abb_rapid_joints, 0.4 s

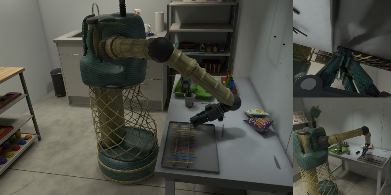R joints 106 34 36 84 -48 -101 17, 648 -354 45, -80 -17 -58, 21 -98 0, 3. Torso joints 591. Base. Camera 874 -1502 778, -37 82 -45, 92 39 -4
MoveAbsJ [106.0,34.1,36.2,83.5,-48.2,-101.1,16.8], vmax, fine, tool0;
g_MoveTo 3.4;
Set_torso [591.3];
Set_base [0.0,0.0,0.0];

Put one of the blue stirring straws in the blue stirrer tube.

MoveAbsJ [108.1,35.5,37.2,85.5,-48.7,-101.2,17.5], vmax, fine, tool0;
g_MoveTo 4.9;
